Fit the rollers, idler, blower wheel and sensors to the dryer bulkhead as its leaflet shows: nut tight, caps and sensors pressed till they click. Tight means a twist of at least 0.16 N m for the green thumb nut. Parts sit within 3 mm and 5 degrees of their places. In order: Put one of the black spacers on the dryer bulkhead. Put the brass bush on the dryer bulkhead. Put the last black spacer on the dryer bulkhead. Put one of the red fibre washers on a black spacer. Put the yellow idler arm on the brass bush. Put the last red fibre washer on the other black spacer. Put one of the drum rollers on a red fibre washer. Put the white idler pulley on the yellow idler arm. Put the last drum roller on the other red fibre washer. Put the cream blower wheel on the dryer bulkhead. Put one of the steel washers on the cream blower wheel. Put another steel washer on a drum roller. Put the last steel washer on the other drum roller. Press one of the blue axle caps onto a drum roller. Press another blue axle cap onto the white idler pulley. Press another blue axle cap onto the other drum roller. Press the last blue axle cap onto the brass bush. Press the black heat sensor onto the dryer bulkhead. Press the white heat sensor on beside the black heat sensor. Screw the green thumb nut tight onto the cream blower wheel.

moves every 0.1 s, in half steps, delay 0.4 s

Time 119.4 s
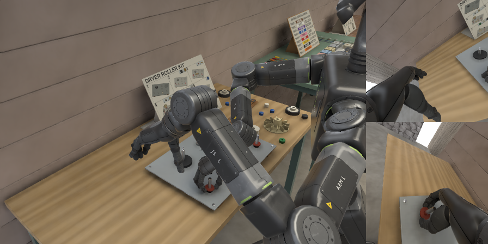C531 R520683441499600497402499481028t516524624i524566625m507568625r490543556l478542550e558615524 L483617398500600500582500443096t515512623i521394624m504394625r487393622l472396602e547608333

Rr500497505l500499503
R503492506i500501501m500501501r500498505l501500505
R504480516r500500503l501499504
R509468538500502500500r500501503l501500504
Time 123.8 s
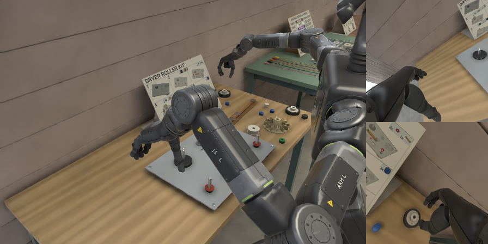C531 R557662639500600499422500562039t515520625i524574625m507574625r490540566l478539560e642597584 L484617398500600500582500443096t515512623i521394624m504394625r487393622l472396602e548608333

R501514499
hold
hold
hold
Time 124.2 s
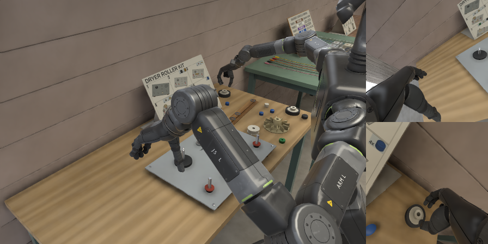C531 R557676641500600500424500565039t515520625i524574625m507574625r490540566l478539560e637601584 L484617398500600500582500443096t515512623i521394624m504394625r487393622l472396602e548608333

hold
hold
R499496496
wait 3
R499506499
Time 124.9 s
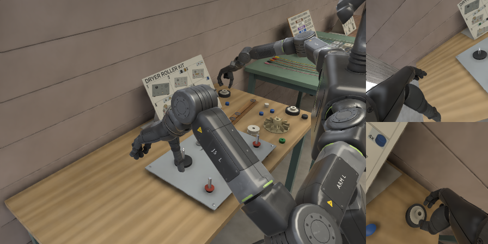C531 R557677641500600500424500565039t515520625i524574625m507574625r490540566l478539560e637601584 L484617398500600500582500443096t515512623i521394624m504394625r487393622l472396602e547608333

R499516499
R499526499
R499532499t500504500i500498500m500497500
R497528497499500501500t500506500i500495500m500495500
R500522497
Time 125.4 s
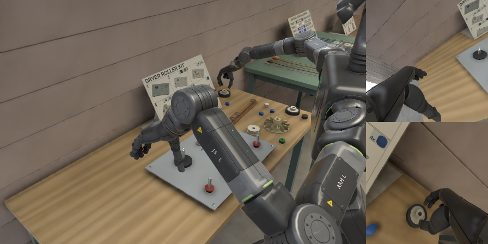C531 R557677640500600500424500565039t515520625i524574625m507574625r490540566l478539560e637601584 L484617398500600500582500443096t515512623i521394624m504394625r487393622l472396602e547608333

Rt500505500i500495500m500495500
Rt500505500i500495500m500495500
R500498500t500505500i500495500m500495500
Rt500505500i500495500m500495500
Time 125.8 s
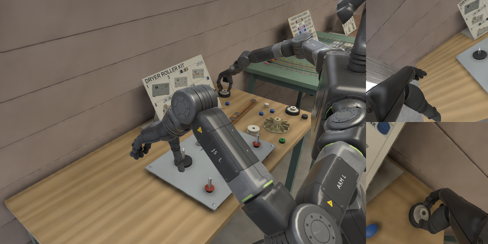C531 R557683640500600500424500565033t515523625i524572625m507571625r490540566l478539560e634604584 L484617398500600500582500443096t515512623i521394624m504394625r487393622l472396602e548608333

Rt500500499i500495500m500501500
Rt500502499i500499500m500499499
Rt500509498i499498499m500496498r500500499l501500499
Rt501515496i499496498m499493498r500500497l501500497
